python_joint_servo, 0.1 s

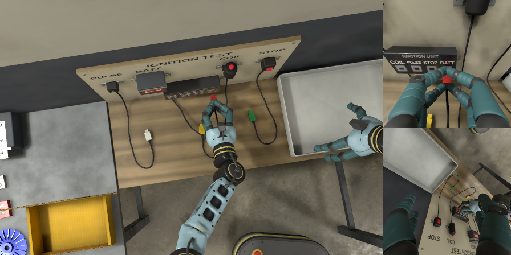R joints 95 3 -91 60 94 -71 -87, 579 84 323, 20 28 -94, -81 58 0, 112, tips 19 -66 131, 19 66 131, -19 66 131, -19 -66 131. L joints 55 50 -94 74 -24 -40 -150, 659 379 120, 91 21 -37, 22 -97 0, 0, tips 19 3 128, 19 -5 130, -19 -9 131, -19 8 130. Torso joints 860. Base. Camera 433 425 1317, 13 2 -99, 7 -100 -1
right.servo_j([1.652, 0.045, -1.589, 1.045, 1.632, -1.248, -1.519])
right.gripper.move(0.112)
right.move_thumb(0.019, -0.066, 0.131)
right.move_index(0.019, 0.066, 0.131)
right.move_middle(-0.019, 0.066, 0.131)
right.move_ring(-0.019, -0.066, 0.131)
left.servo_j([0.958, 0.879, -1.635, 1.296, -0.424, -0.690, -2.620])
left.gripper.move(0.000)
left.move_thumb(0.019, 0.003, 0.128)
left.move_index(0.019, -0.005, 0.130)
left.move_middle(-0.019, -0.009, 0.131)
left.move_ring(-0.019, 0.008, 0.130)
torso.move(0.860)
base.move(0.000, 0.000, 0.000)

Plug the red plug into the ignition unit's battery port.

left.servo_j([0.962, 0.872, -1.634, 1.284, -0.419, -0.683, -2.624])
left.move_thumb(0.019, -0.031, 0.096)
left.move_index(0.019, 0.042, 0.069)
left.move_middle(-0.019, 0.042, 0.067)
left.move_ring(-0.019, -0.042, 0.068)
